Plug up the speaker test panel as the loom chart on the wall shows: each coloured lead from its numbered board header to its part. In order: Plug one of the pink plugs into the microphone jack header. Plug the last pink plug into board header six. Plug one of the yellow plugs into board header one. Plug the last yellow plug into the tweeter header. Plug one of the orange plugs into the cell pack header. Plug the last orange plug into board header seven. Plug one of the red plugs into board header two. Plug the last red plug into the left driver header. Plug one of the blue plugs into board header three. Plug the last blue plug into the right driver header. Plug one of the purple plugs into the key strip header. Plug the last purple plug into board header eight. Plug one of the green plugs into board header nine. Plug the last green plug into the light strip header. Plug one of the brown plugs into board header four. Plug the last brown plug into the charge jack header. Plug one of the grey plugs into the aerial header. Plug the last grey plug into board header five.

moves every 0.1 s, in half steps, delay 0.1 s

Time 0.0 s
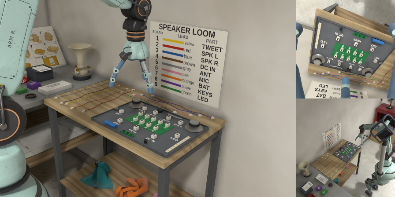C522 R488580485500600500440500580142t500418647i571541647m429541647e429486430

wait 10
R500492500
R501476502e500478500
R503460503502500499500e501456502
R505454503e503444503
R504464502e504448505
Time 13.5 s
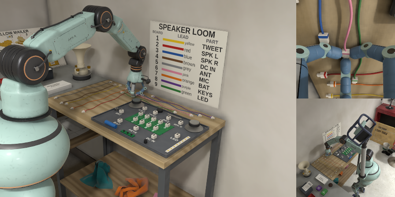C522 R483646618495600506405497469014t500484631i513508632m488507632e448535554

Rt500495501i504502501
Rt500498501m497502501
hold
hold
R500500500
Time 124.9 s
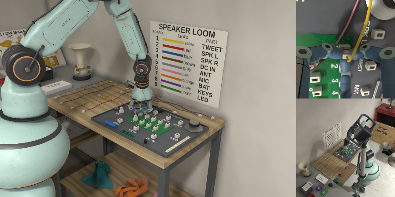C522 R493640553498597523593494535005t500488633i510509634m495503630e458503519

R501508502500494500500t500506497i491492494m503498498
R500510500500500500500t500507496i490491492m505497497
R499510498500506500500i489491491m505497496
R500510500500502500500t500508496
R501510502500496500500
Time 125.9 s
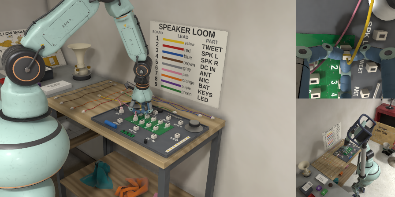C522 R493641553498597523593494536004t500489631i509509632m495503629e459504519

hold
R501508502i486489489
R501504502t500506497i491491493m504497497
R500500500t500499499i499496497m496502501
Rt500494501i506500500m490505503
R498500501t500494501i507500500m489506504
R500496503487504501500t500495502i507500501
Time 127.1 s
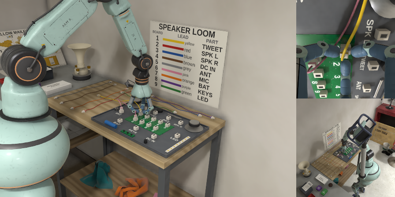C522 R493640553500600502595500530020t500482633i516509633m485509633e455504525

R500500500498502501500
hold
R500502500500500500500
hold
hold
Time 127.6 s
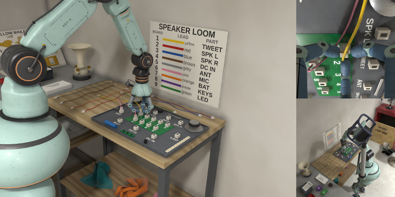C522 R493640553500600500596500529020t500482633i516509633m485509632e455505525

R497498500
R496496501
R497496503
R497498503
hold
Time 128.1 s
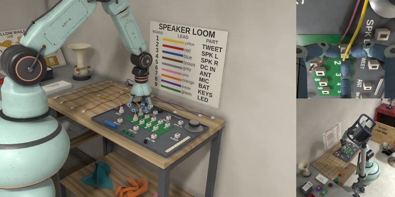C522 R492639554500600500596500529020t500482633i516509633m485509632e455504525

hold
hold
Rt500506500i496497500m504497500
hold
Ri496498500m504497500
Rt500500499i499500500m504498500
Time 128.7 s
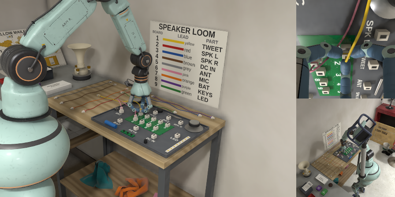C522 R492639554500600500596500529012t500486633i513508633m488507633e455504525

Rt500504497i494497496m504498497
Rt500508495i489493492m509495493
hold
Rt500505497i493494495m504498497
Rt500506496i492493494m505497496
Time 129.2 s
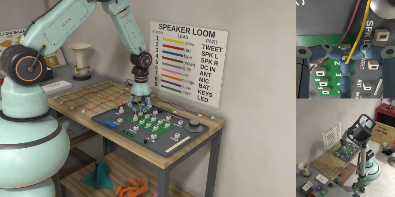C522 R492639554500600500596500529007t500488632i511508632m492505630e455504525

hold
Ri492493493
Ri491492493
hold
R500500500503500503500t500507495i491492492m506497495
R500500497508498509500
R503500497512498514500i490491492m507496495
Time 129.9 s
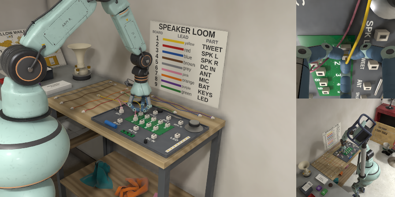C522 R492639554498600502596501530007t500488632i511508632m492505630e455504524

R503502497513496515500t500508495i490491491m507496494
R503502497511496509500t500509494i488490490m508495493
hold
R500500500501500502500
hold
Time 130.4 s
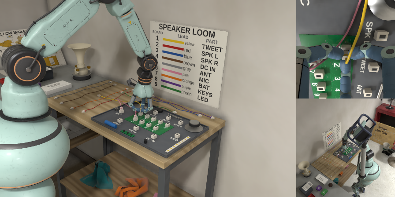C522 R492639553490599510594507532007t500488632i511508632m492504630e458505522

hold
R500504500500502500500t500511492i486488487m511494491
R500506500i485488486m512494490
R502506499500502500500
R502508499t500512492i485487486
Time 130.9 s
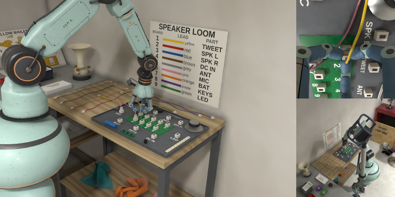C522 R492639553489599510595507531007t500488632i512507632m493504630e458505522

R502510499
R502510499
R502512499
R500512497
R502512499
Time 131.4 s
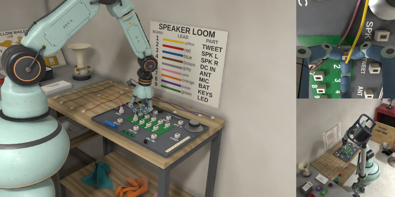C522 R492641553489599510595507531007t500488632i512507632m493504629e459506522

R502510499t500513491i482490486m512493490
R503508497
R503510497
R502512499
hold
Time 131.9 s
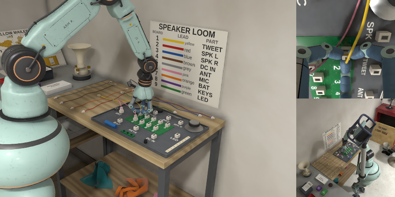C522 R492641553489599510595507531007t500488632i512507632m493504629e459507522

hold
R502506499t500511492i484491488m510494492
R502502499t500504496i492495494m502499498
Rt500495500i502501500m493504503
R502502499t500492501i506503501m489506504
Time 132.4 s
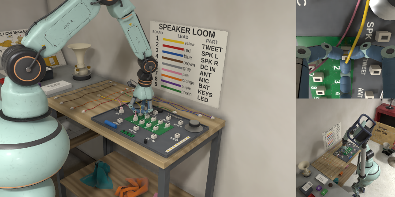C522 R492641553489599510595507531008t500487631i512507631m492504629e459507522

R502498499t500491502i507504502m488507504
R500492500t500495501i506503501m492504502
R500482500t500499500i502501500m495503501
R500474500m499501501
R500464500500494500500m501500500
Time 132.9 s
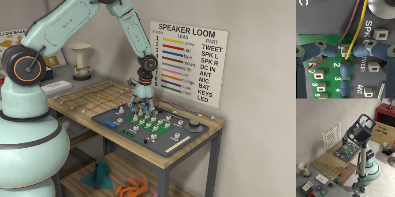C522 R492638553489599510595507531027t500479632i519511632m481511633e458504521

R497452503500486500500i499500500
R489444512499468498500
R481440521497450497500
R469450535497438497500
R459464544497434497500
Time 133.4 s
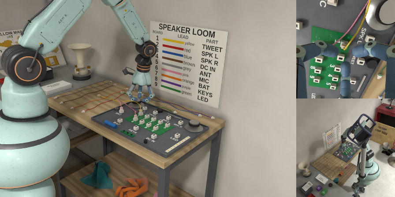C522 R488623558489599505578505563026t500479632i518511632m482511633e449496521

R455478549499434496500
R452484552499432496500
R452490552499434496500
R451494553500434494500
R451496553502434496500
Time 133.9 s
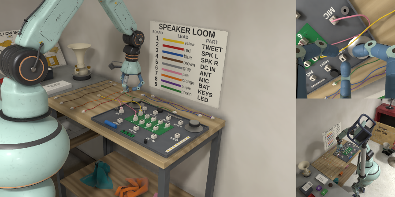C522 R475619571493600498526504597026t500479632i518511632m482511633e440494527

R448498553502432496500
R450498552502434496500
R450498552503434497500
R451498550504434499500
R451498550506434498500
